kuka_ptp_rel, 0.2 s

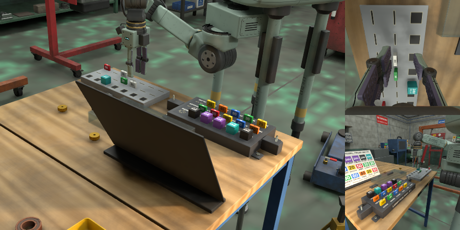R joints 71 107 -59 124 123 -104 -50, 550 -21 961, -1 1 -100, 93 37 0, 39. Torso joints 560. Base. Camera 1104 1175 1487, -45 -76 -47, -87 49 5

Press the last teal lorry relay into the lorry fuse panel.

PTP_REL {A1 2.88, A2 0.20, A3 -3.21, A4 -5.27, A5 -2.99, A6 -0.20, A7 -8.94}
